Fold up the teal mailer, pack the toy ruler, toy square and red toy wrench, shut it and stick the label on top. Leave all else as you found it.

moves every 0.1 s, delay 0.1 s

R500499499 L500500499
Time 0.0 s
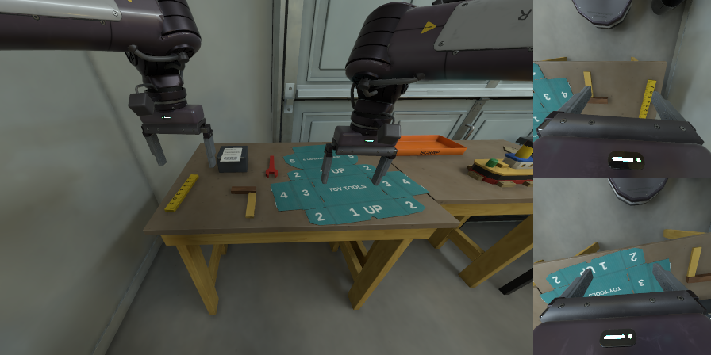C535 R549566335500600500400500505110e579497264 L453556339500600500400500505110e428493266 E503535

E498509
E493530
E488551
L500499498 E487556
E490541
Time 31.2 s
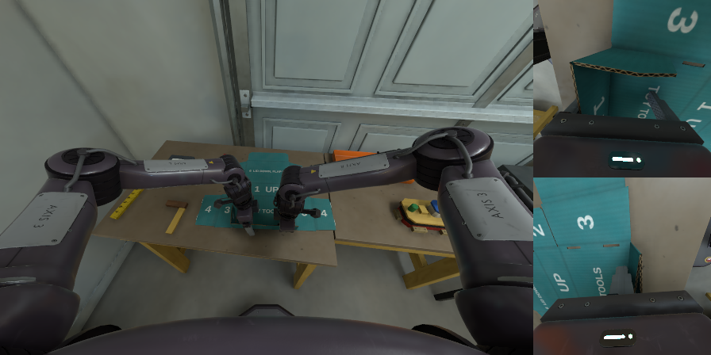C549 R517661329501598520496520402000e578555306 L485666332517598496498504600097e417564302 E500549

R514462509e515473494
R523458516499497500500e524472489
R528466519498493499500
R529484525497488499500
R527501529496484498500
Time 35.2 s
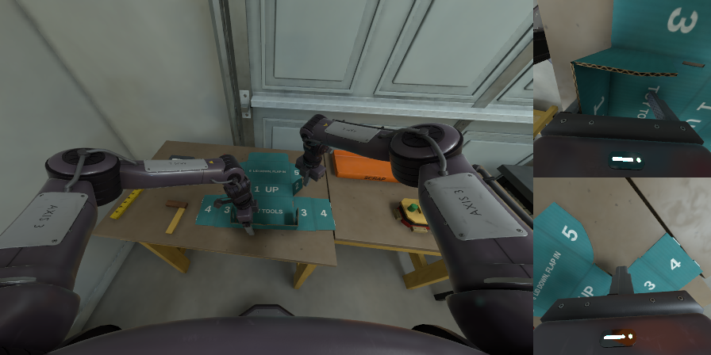C549 R540653371501600500568500427000e568555309 L485666333517598496498505600096e417564302 E500549

R465504502
R467511502
R472519501
R477524501
R486524501
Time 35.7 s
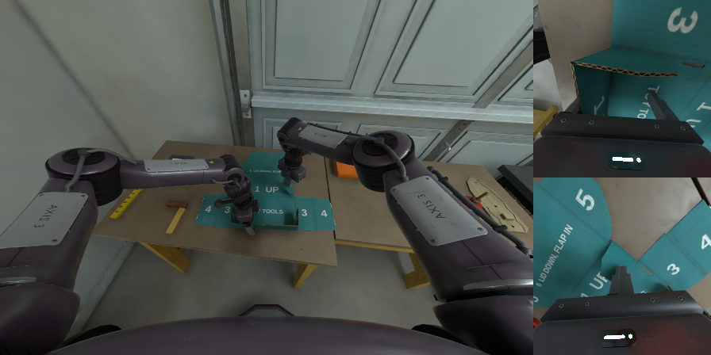C549 R523657371500600500568500427000e552560309 L486666333517598496497505600096e417564302 E500549

R493520501
R498512501
R501501500
R507482500
R515464500
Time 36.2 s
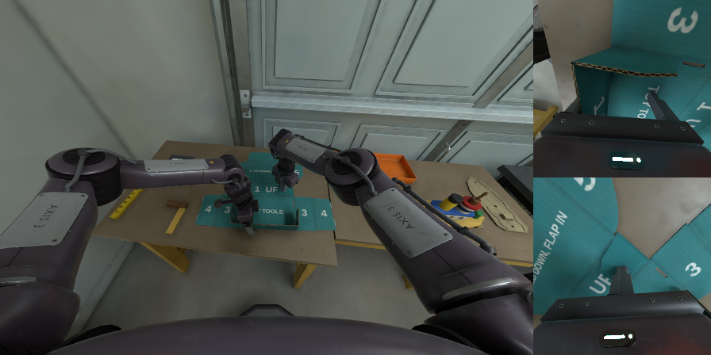C549 R518665372500600500568500427000e544567307 L486666333518598496497505600096e417564302 E500549

R523457500500501500500e537464506
R526462499499503500540
R521474499498508500540
R513484500498514500540
R507491500497516499540
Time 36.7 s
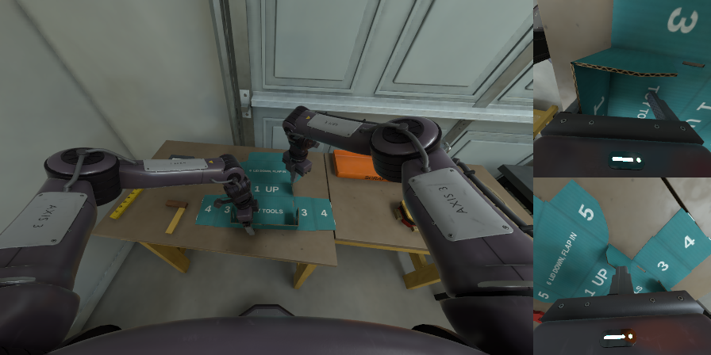C549 R529646372500600500564499423000e560552309 L485666333518598496498505600096e417564302 E500549

R504494501497517499540
R501496501498517499540
R501496501498517499540
R501496500498516499540e489500500
R501497500498516499536e489497500
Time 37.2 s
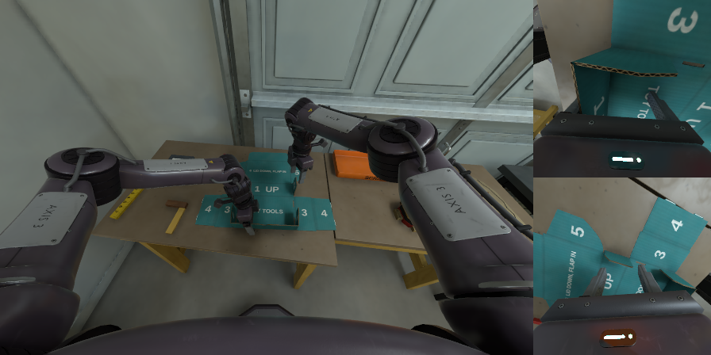C549 R531642372501600495536495407064e557552309 L486666333518598496498505600096e417564302 E500549

R500497501498517500500
R500497501498517500500e487501500
R501497501497516499500e485498499
R500497500497515499500
R500498500499510500500
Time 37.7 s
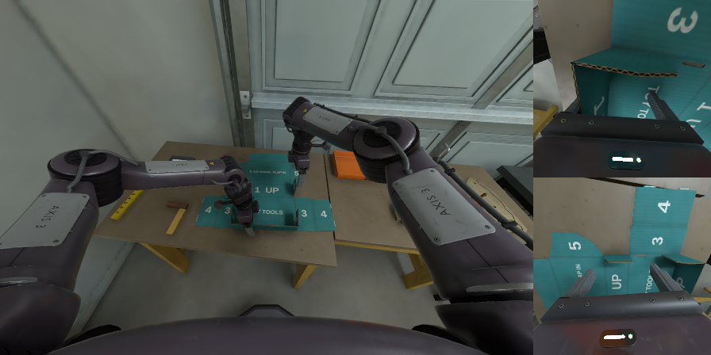C549 R531640372500600491505491401100e551552309 L486666333518598496498505600096e417564302 E500549

hold
hold
hold
hold
hold
R501501500
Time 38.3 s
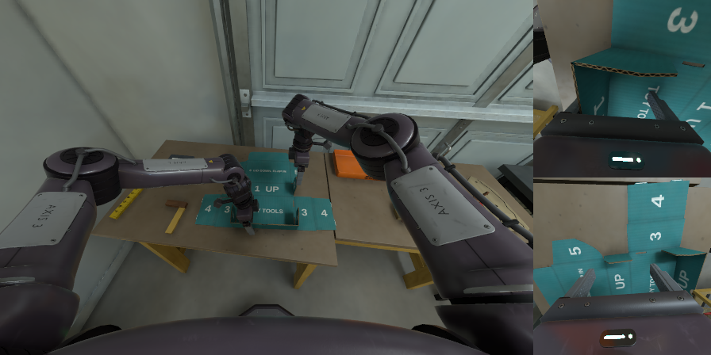C549 R531638372499600490496490401100e551551309 L486665333518598496498505600096e417563302 E500549

R502502501
hold
hold
hold
R501513499
R501525499
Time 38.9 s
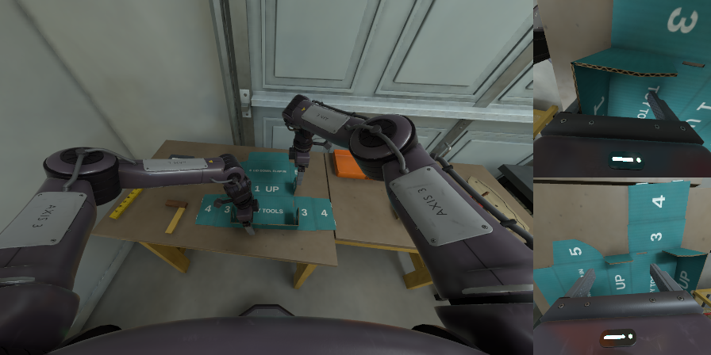C549 R531639373499600490496490401100e551551309 L486665333518598496498505600096e417563302 E500549

R501530499
R500529500
R500529500
R500527499
R501517493
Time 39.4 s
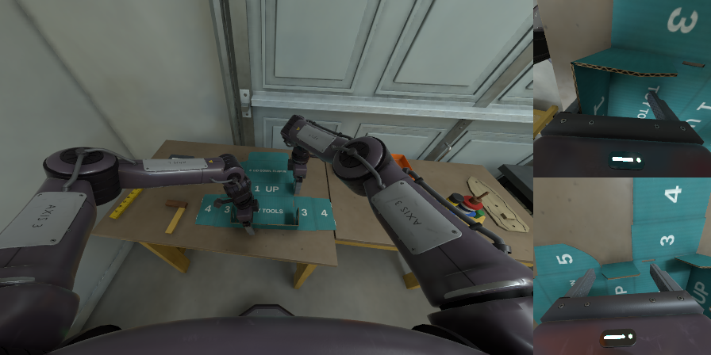C549 R531655372499599490496490401100e546562308 L486665333518598496498505600096e417563302 E500549

R501504487500500499500
R501490486
R500483486
R499483482
R499485477
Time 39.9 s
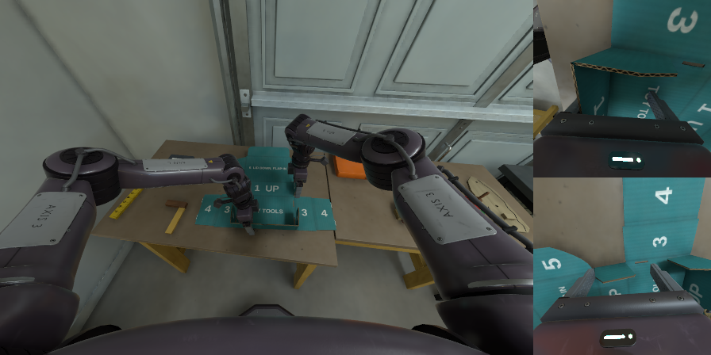C549 R531652367500600492496492400101e558558309 L486665332518598496498505600096e417563302 E500549

R499489474
R499493471e522489498
R499497470e519493497
R500501472e516498497
R500506474497500501500e514501496
